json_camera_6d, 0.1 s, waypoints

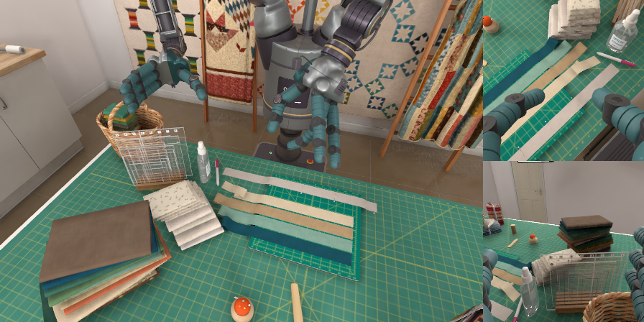R -247 -211 872, 9 74 -67, -100 7 -5, 202, tips 0 -119 232, 37 116 235, 0 116 235, -37 116 235. L 129 -78 788, -50 81 30, -48 -55 69, 73, tips 0 60 232, 37 -164 207, 0 -42 235, -37 -164 207. Camera 718, 0 -72 -69
{"right": {"position": [-0.247, -0.211, 0.872], "rotation": [-0.012, -0.671, -0.741, -0.996, 0.073, -0.050], "gripper": 0.202, "thumb": [0.000, -0.119, 0.232], "index": [0.037, 0.116, 0.235], "middle": [0.000, 0.116, 0.235], "ring": [-0.037, 0.116, 0.235]}, "left": {"position": [0.129, -0.078, 0.788], "rotation": [-0.724, -0.200, -0.660, -0.476, -0.548, 0.688], "gripper": 0.073, "thumb": [0.000, 0.060, 0.232], "index": [0.037, -0.164, 0.207], "middle": [0.000, -0.042, 0.235], "ring": [-0.037, -0.164, 0.207]}}

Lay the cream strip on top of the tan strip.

{"right": {"position": [-0.247, -0.211, 0.872], "rotation": [-0.012, -0.672, -0.741, -0.996, 0.074, -0.052], "gripper": 0.202, "thumb": [0.000, -0.119, 0.232], "index": [0.037, 0.116, 0.235], "middle": [0.000, 0.116, 0.235], "ring": [-0.037, 0.116, 0.235]}, "left": {"position": [0.098, -0.063, 0.797], "rotation": [-0.781, -0.129, -0.611, -0.460, -0.543, 0.703], "gripper": 0.056, "thumb": [0.000, 0.044, 0.232], "index": [0.037, -0.164, 0.207], "middle": [0.000, -0.039, 0.235], "ring": [-0.037, -0.164, 0.207]}}
